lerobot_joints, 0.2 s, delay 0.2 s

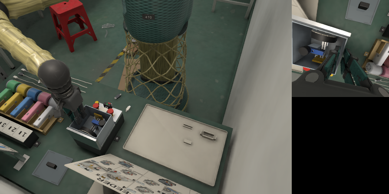R joints 95 48 87 107 92 88 74, 760 -188 134, 0 2 -100, -25 -97 -2, 14. Torso joints 605. Base. Camera 1140 167 815, -59 -13 -79, -17 98 -4
{"j1.pos": 94.8, "j2.pos": 47.8, "j3.pos": 87.0, "j4.pos": 106.7, "j5.pos": 92.1, "j6.pos": 88.0, "j7.pos": 73.5, "grip.pos": 12, "t1.pos": 604.8, "forward.pos": 0.0, "left.pos": 0.0, "turn_left.pos": 0.0}

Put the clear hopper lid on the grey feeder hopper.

{"j1.pos": 97.3, "j2.pos": 47.5, "j3.pos": 87.7, "j4.pos": 105.4, "j5.pos": 94.5, "j6.pos": 90.2, "j7.pos": 69.3, "grip.pos": 13, "t1.pos": 604.8, "forward.pos": 0.1, "left.pos": 0.0, "turn_left.pos": 0.0}
